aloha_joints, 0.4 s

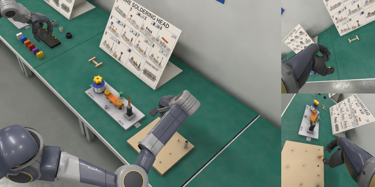R joints 42 73 -62 56 91 -82 -57, 604 -258 99, 0 0 -100, 43 90 0, 28, tips 15 25 124, 23 69 126, 7 68 125, -10 40 66, -21 39 59. L joints 84 102 -83 103 81 -64 39, 481 398 193, 0 -1 -100, -97 -26 1, 48, tips 15 -15 124, 24 -78 125, 6 -78 125, -10 -40 66, -21 -39 60. Torso joints 506. Base. Camera 11 -756 1097, 45 49 -74, 73 -68 0
[1.469, 1.780, -1.455, 1.796, 1.414, -1.113, 0.686, 0.50, 0.015, -0.015, 0.124, 0.024, -0.078, 0.125, 0.006, -0.078, 0.125, -0.010, -0.040, 0.066, -0.021, -0.039, 0.060, 0.738, 1.283, -1.077, 0.973, 1.592, -1.437, -1.001, 0.29, 0.015, 0.025, 0.124, 0.023, 0.069, 0.126, 0.007, 0.068, 0.125, -0.010, 0.040, 0.066, -0.021, 0.039, 0.059, 0.506, 0.000, 0.000, 0.000]

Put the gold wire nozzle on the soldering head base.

[1.469, 1.780, -1.455, 1.796, 1.414, -1.113, 0.686, 0.51, 0.015, -0.015, 0.124, 0.024, -0.078, 0.125, 0.006, -0.078, 0.125, -0.010, -0.040, 0.066, -0.021, -0.039, 0.060, 0.737, 1.251, -1.082, 0.968, 1.575, -1.416, -1.021, 0.23, 0.015, 0.030, 0.123, 0.023, 0.066, 0.125, 0.007, 0.066, 0.124, -0.010, 0.040, 0.065, -0.021, 0.039, 0.058, 0.506, 0.000, 0.000, 0.000]
